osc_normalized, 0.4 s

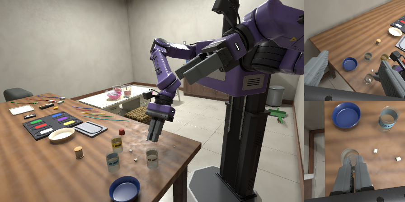R 507 212 879, 44 36 -82, 63 -77 0, 10. L 450 345 1118, 85 -16 -50, -23 -97 -8, 94. Camera 622 683 1180, -23 -92 -32, -96 26 -5

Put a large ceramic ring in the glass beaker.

[0.040, 0.059, -0.022, 0.000, 0.000, 0.000, 0.86, 0.000, 0.000, 0.000, 0.000, 0.000, 0.000, -1.00]
